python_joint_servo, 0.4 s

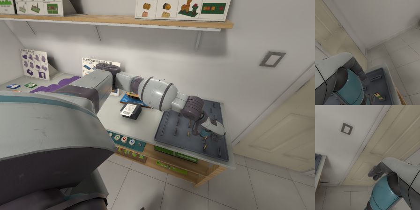R joints 109 56 -51 119 -108 102 -127, 648 -246 497, 0 0 -100, 100 0 0, 119, tips 21 -14 152, 30 130 154, 6 130 155. L joints 90 58 -86 128 50 -47 33, 570 78 106, 4 -8 -100, -68 73 -8, 14, tips 22 -34 153, 23 -82 155, 8 -54 93. Torso joints 475. Base. Head 48 44. Camera 174 61 640, 49 53 -69, 74 -68 0
right.servo_j([1.897, 0.979, -0.886, 2.074, -1.889, 1.787, -2.218])
right.gripper.move(0.119)
right.move_thumb(0.021, -0.014, 0.152)
right.move_index(0.030, 0.130, 0.154)
right.move_middle(0.006, 0.130, 0.155)
left.servo_j([1.568, 1.010, -1.505, 2.242, 0.866, -0.827, 0.580])
left.gripper.move(0.014)
left.move_thumb(0.022, -0.034, 0.153)
left.move_index(0.023, -0.082, 0.155)
left.move_middle(0.008, -0.054, 0.093)
torso.move(0.475)
base.move(0.000, 0.000, 0.000)
head.move(0.829, 0.767)

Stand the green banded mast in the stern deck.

left.servo_j([1.530, 1.000, -1.513, 2.224, 0.833, -0.799, 0.577])
left.gripper.move(0.006)
left.move_thumb(0.022, -0.039, 0.153)
left.move_index(0.024, -0.076, 0.155)
